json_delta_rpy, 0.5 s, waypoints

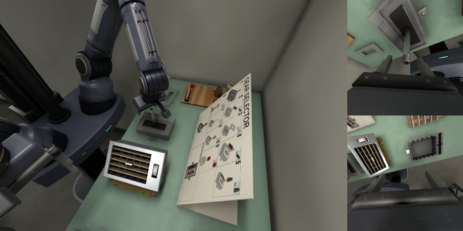R 380 -220 284, 0 0 -100, 0 -100 0, 110. L 315 179 112, -41 22 -89, -47 -88 0, 70. Base. Camera 632 -181 592, -31 58 -75, 89 45 -2

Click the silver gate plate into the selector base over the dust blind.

{"right": {"position": {"x": 0.4, "y": -0.1, "z": -0.1}, "rotation": {"roll": 0.0, "pitch": -0.1, "yaw": 0.0}}, "left": {"position": {"x": -40.2, "y": 75.4, "z": 19.2}, "rotation": {"roll": 1.0, "pitch": 1.9, "yaw": -25.0}, "grip": 0.64}, "base": {"forward": -0.2, "left": -0.1, "turn_left": 0.0}}
